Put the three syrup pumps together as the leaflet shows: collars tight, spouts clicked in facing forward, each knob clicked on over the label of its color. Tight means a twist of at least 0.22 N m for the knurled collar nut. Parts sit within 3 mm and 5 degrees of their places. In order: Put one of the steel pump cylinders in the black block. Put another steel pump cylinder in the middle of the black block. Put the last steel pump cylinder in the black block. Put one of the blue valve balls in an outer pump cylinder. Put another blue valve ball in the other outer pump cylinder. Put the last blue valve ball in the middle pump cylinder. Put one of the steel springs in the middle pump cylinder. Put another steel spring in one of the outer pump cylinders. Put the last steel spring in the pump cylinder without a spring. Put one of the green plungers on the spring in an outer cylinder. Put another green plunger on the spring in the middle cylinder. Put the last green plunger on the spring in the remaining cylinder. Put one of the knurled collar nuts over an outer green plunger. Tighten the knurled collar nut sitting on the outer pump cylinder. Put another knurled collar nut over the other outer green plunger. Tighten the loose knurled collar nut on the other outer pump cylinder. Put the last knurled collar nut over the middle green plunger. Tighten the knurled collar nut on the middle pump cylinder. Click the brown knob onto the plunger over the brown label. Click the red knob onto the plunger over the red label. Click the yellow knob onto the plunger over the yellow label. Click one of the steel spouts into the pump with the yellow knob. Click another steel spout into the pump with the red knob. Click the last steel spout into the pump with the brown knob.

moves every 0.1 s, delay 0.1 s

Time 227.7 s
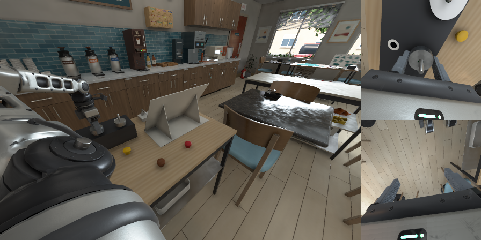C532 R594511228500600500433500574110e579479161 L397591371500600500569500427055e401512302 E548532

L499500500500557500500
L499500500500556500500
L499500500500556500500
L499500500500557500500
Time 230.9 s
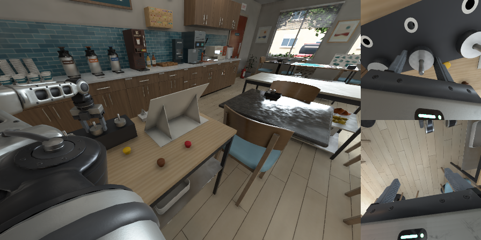C532 R594511228500600500433500574110e579479161 L397591371500600500598500519064e396526299 E548532

L501500500500496500500
L501500500500477500500
L500500500500456500500
L500500500500446500500
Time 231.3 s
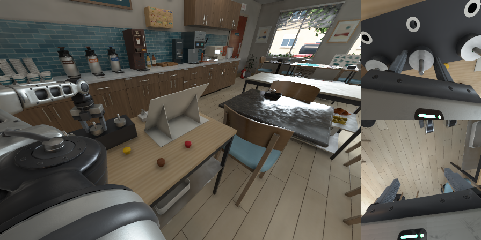C532 R594511228500600500433500574110e579479161 L397591371500600500595500532064e396525299 E548532

L500500500500444500500e500499500
L500500500500444500500
L500500500500444500500
L500500500500444501500
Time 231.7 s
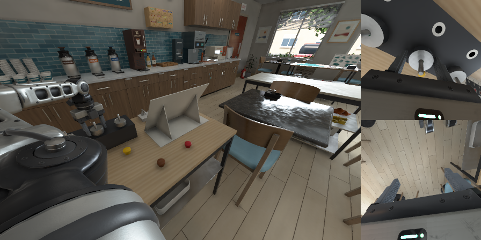C532 R594511228500600500433500574110e579479161 L397591371500600500551500586064e396525299 E548532

L500500500500444500500
L500500501501444500500
L500500500500444500500
L501500500500444500500
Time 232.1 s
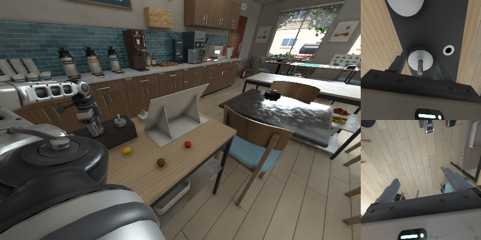C532 R594511228500600500433500574110e579479161 L397592371500600500471500596064e397523300 E548532

L500500500500444500500e501497501
L500500500500444500500
L500500500500444500500
L500500500500444500500
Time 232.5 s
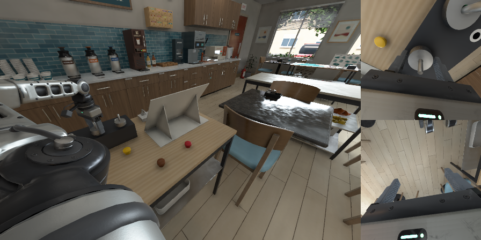C532 R594511228500600500433500574110e579479161 L397591371500600500406500533064e397521300 E548532

L500500500501444500500
L500500500501444500500
L500499500500444500500e501497501
L500499500500444500500
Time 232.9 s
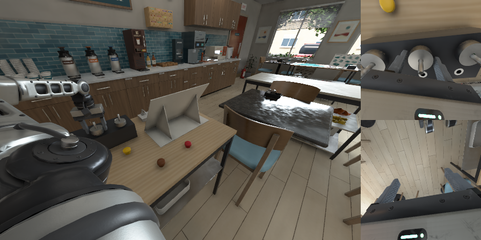C532 R594511228500600500433500574110e579479161 L397592371499600500412500453064e398518301 E548532

L500500500500444500500
L500500500500444500500
L500500500501444500500
L500500500501444500500
